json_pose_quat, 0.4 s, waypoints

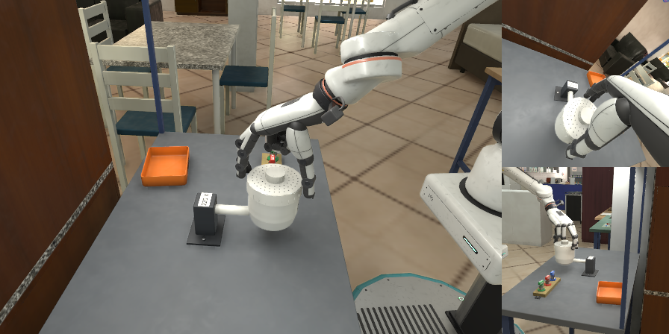R 594 11 158, 0 1 -100, 83 -56 0, 127, tips 21 -8 177, 34 141 178, 9 141 178, -14 57 94, -30 56 85. Base. Camera 700 584 563, -8 -83 -55, -100 8 3
{"arm": {"position": [0.594, 0.011, 0.158], "rotation": [0.003, -0.884, -0.468, -0.004], "gripper": 0.127, "thumb": [0.021, -0.008, 0.177], "index": [0.034, 0.141, 0.178], "middle": [0.009, 0.141, 0.178], "ring": [-0.014, 0.057, 0.094], "little": [-0.030, 0.056, 0.085]}, "base": [0.000, 0.000, 0.000]}

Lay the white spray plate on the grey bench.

{"arm": {"position": [0.594, 0.011, 0.156], "rotation": [0.000, -0.994, -0.111, 0.002]}}
